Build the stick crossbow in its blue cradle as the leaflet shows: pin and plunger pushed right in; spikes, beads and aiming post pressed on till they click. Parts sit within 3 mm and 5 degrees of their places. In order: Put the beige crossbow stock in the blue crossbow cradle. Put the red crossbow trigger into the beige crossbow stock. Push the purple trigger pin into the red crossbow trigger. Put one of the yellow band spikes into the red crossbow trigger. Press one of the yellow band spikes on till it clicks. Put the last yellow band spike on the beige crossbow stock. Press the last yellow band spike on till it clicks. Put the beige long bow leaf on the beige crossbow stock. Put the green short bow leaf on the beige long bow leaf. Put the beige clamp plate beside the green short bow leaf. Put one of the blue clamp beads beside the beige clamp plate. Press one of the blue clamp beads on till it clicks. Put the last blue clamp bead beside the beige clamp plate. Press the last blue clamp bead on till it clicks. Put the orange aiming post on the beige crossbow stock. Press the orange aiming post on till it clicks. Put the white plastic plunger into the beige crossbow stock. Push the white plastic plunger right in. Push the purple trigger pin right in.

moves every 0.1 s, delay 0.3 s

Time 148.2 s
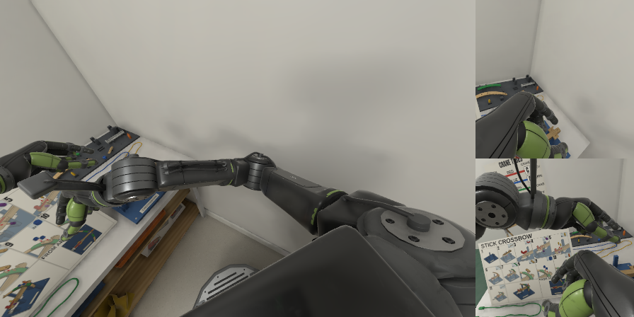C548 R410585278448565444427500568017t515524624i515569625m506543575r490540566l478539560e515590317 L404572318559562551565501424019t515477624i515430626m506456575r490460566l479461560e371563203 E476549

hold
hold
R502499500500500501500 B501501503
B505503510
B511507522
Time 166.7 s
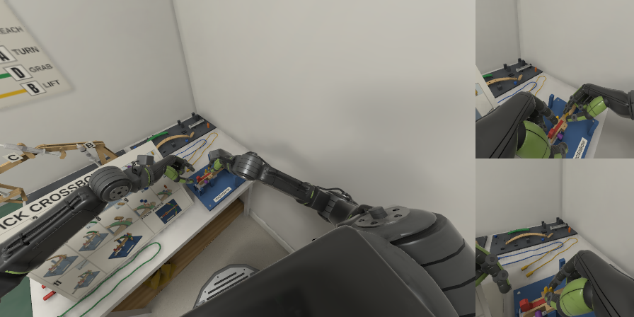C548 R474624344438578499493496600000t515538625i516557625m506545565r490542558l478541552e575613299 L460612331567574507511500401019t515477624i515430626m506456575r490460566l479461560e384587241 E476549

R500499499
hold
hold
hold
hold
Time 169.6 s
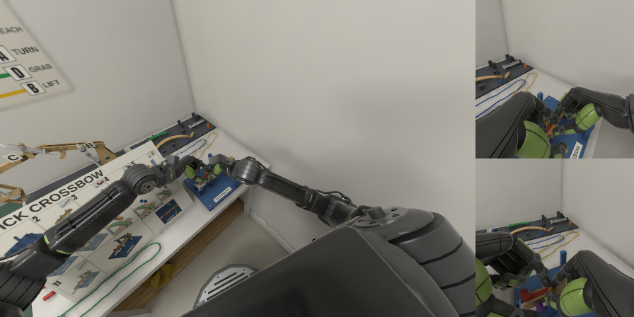C548 R473629343439579497493498600000t515538625i516557625m506545565r490542558l478541552e574614297 L469620338567574505508500400019t515477624i515430626m506456575r490460566l479461560e393593250 E476549

L501503499e499498502
Le499497502
hold
hold
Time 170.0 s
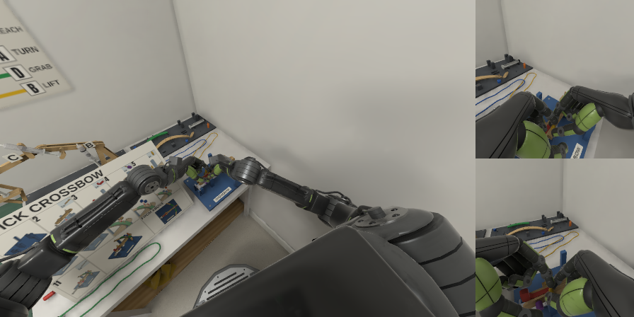C548 R473629343439579497493498600000t516538625i516557625m506545565r490542558l478541552e574614297 L470622339567574506508500400019t515477624i515430626m506456575r490460566l479461560e394594250 E476549

L500499499
hold
L500500499
hold
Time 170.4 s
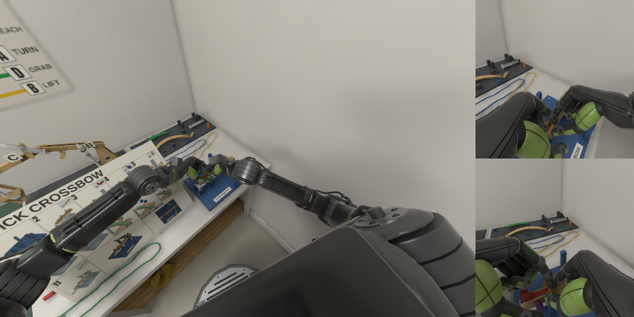C548 R473629343439579497493498600000t516538625i516557625m506545565r490542558l478541552e574614297 L470622339567574506508500400019t515477624i515430626m506456575r490460566l479461560e394593251 E476549

L500501498
L500501498
R500500499 L500502499
hold
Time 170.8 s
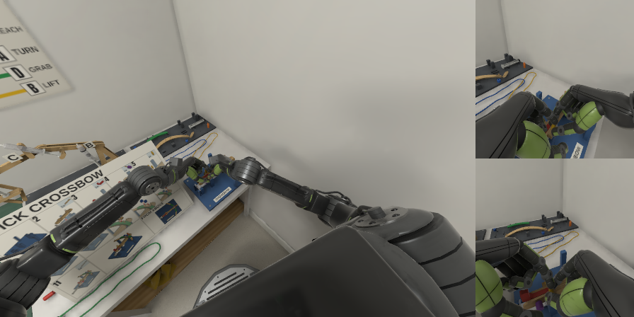C548 R473629343439579497493498600000t516538625i516557625m506545565r490542558l478541552e574614297 L470623339567574506508500400019t515477624i515430626m506456575r490460566l479461560e394593250 E476549

L500502499
R500500499 L500502499
L500503499
L500503499i499499499
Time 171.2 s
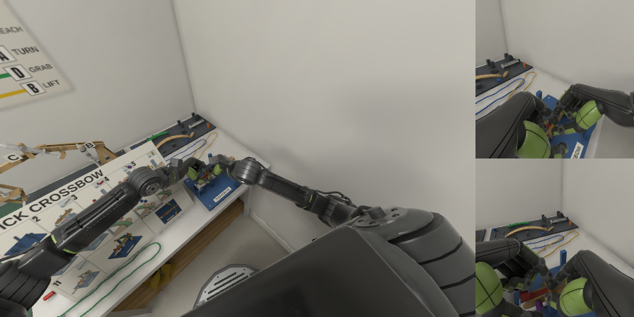C548 R473630343439579497493498600000t516538625i516557625m506545565r490542558l478541552e574614297 L470623339567574506508501400019t515477624i516430626m506456575r490460566l479461560e394594250 E476549

R500500499 L500504498
L500505498i498499500
hold
hold
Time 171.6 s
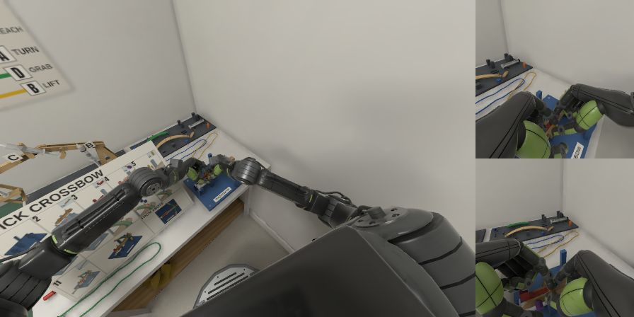C548 R473630343439579497493498600000t516538625i516557625m506545565r490542558l478541552e574614297 L470624339567574506508501400018t515477624i516431625m506456575r490460566l479461560e394594250 E476549

Li498498501
hold
R500499500 Li498497500
L499505498i498497500
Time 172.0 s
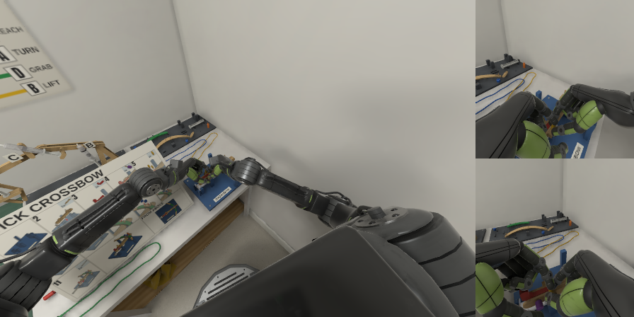C548 R473630344439579497493498600000t515538625i516557625m506545565r490542558l478541552e574614297 L470624339567574507508502400018t515477624i515431625m506457574r490460566l479461560e394594250 E476549

R500500500 L499506498
L499507498
hold
L499508498
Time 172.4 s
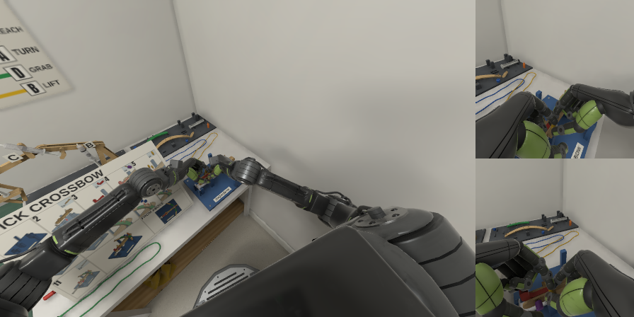C548 R473630344439579497493498600000t516538625i516557625m506545565r490542558l478541552e574614297 L470624339567574507508502400018t515477624i515430625m506456574r490460566l479461560e394594250 E476549

R500500499
L500508497
L500508497i498497501
hold
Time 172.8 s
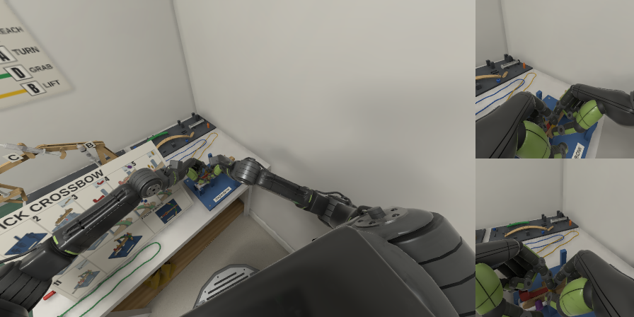C548 R473631344439579497493498600000t516538625i516557626m506545565r490542558l478541552e574614297 L470625340567574507508502400018t515477624i515430625m506456574r490460566l479461560e394595250 E476549

hold
Rt502506498i501495498 L500506497
Rt500502499i500498499 L500507497
Rt500499500i500501500 L500508497
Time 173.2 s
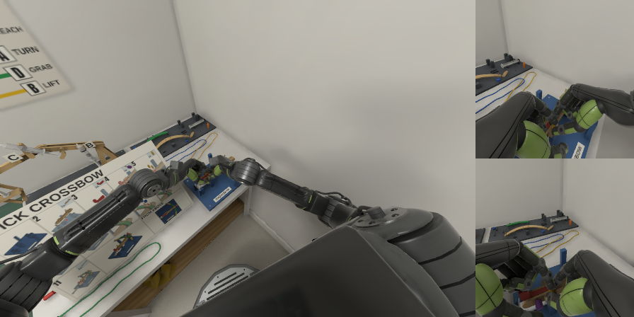C548 R473631344439579497493499600000t515538625i516557626m506545565r490542558l478541552e574614297 L470625339567574507508502400019t515477624i515430626m506456574r490460566l479461560e394595250 E476549

Rt500497500i500503500 L499509498
R500498500t500495500i499505500 L499509498
Rt500494500i499505500m500500502r500500502l500500502
Rt500496500i500502500m500499507l500500503
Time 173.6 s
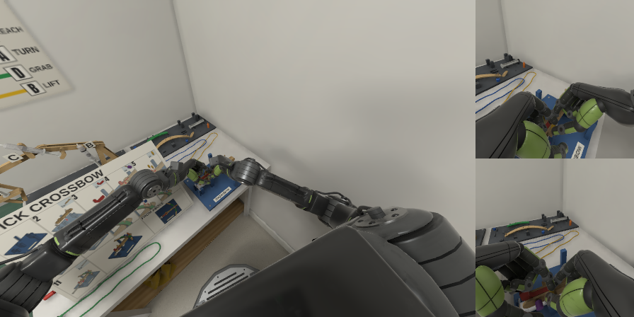C548 R473631344439579497493498600000t515537624i516559626m506545565r490542558l478541552e574614297 L470625339567574507508502400019t515477624i515430626m506456574r490460566l479461560e394595250 E476549

R500499499r500499506l501498505 Li497497500
Ri500499500m500501504l500499503
Rm500500502r500499505
Rm500500502r500500502l500500502
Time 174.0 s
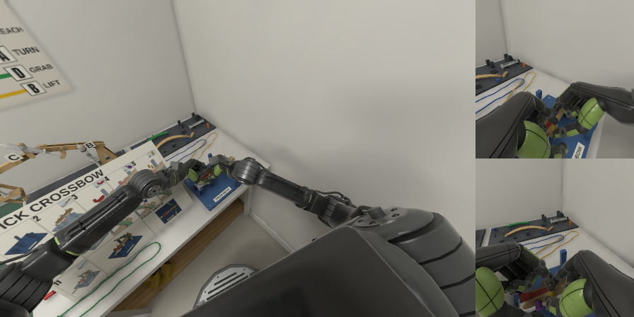C548 R473630344439579497493498600008t515531624i515563626m506544569r490541560l478541554e574614297 L470626340567574507508503400019t515477624i516430626m506456574r490460566l479461560e394595250 E476549

Rr500500502
Rt500494500i500506500m500500502
R501499500t500493500i500507500
Rt500494500 Li497497500
R502498499l501499501 L500507497
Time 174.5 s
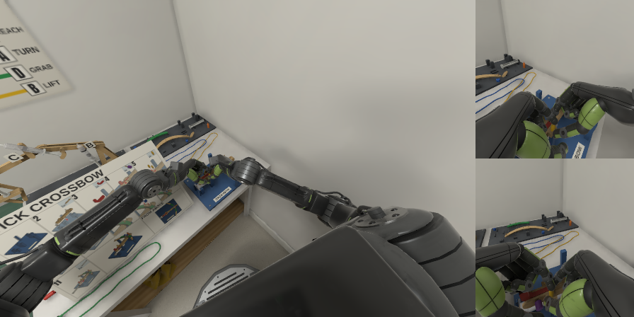C548 R473630344439579497493498600008t515531624i515563626m506544573r490540566l478540558e574614297 L470626340567574507508503400019t515477624i515430625m506456574r490460566l479461560e394595250 E476549

R503497499 L500505497
R505496500 L499500497
R506495500 L499496497
R510491499 L498490496
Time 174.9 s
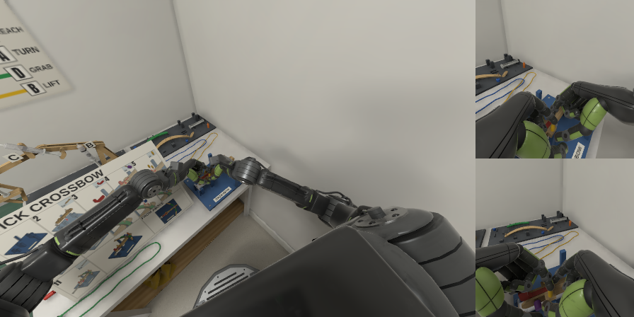C548 R474630344439579497493498600018t515524624i515569626m506544574r490540566l478539559e575614297 L470626339567574507508503400019t515477624i515429625m506456574r490460566l479461560e394595250 E476549

R513488499 L495484495i499500500
R509485500 L490482490i500502500
R499484501 L485482486i501502500
R482484506501501500500 L484479485i501502500
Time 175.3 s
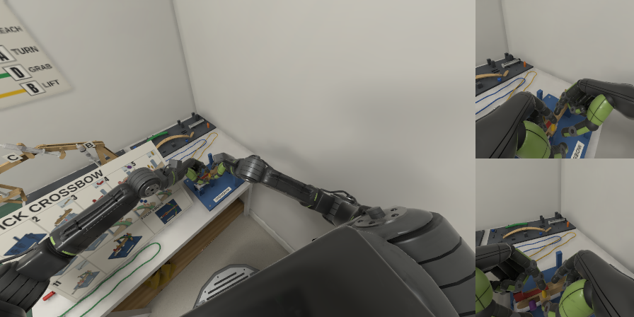C548 R477627344439579497493498600018t515524624i515569626m506544574r490540566l479539559e578613297 L469623338567574506508501400020t515477624i514427626m506456574r490460566l479461560e393594249 E476549

R467486513502501500500 L485474487
R462488522e459499521 L490464491
R464489530502501500500e461493522 L495454496
R471490537e467490521 L499448498
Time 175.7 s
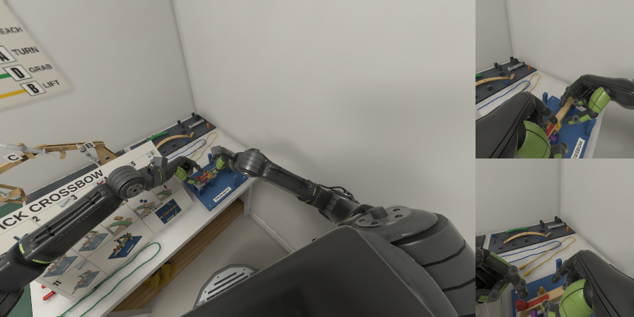C548 R474621346439579498493498600018t515524624i515569626m506544574r490540566l479539559e575612300 L463614333567574506508501400019t515477624i515429626m506457574r490460566l479461560e388590245 E476549

R479492542502501501500 L501446499
R488495545502501501500 L502446499e496472515
R496496548503501501500 L502446499
R505499548 L501448499
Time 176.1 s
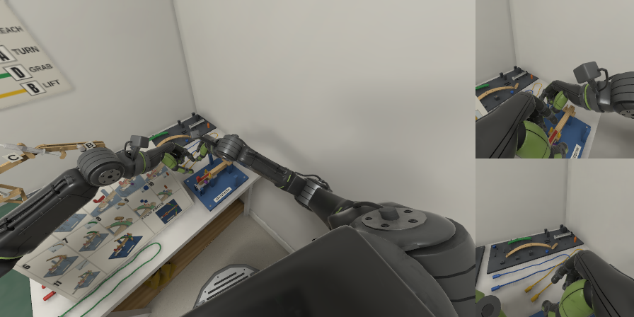C548 R460617361439579500494496600018t515524624i515569626m506544574r490540566l479539559e559609309 L461595331567574506508501400019t515477624i515429626m506457574r490460566l479461560e384582246 E476549

R515502546502501500500 L500451499
R525505540502502500500 L501463499
R530506532503502501500 L501475499
R527505520 L501488499
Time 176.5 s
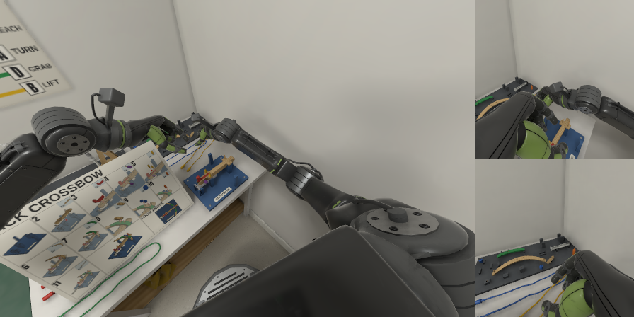C548 R458616381438579502495493600018t515524624i515569626m506544574r490540566l479539559e552603316 L462572331567574506508501400019t515477624i515429626m506457574r490460566l479461560e383569252 E476549

R520504510e513495501 L500495499
R510502504
hold
L500500499
